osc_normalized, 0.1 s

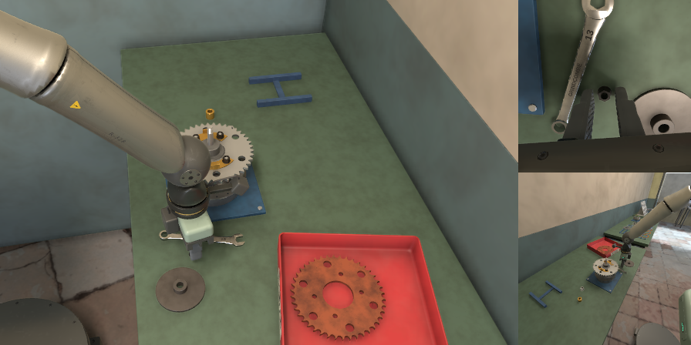R 516 -141 24, 0 0 -100, 18 -98 0, 21. Camera 487 -669 777, 18 66 -73, 97 -22 4

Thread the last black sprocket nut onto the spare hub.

[0.003, 0.001, -0.019, 0.000, 0.000, 0.000, 0.61]
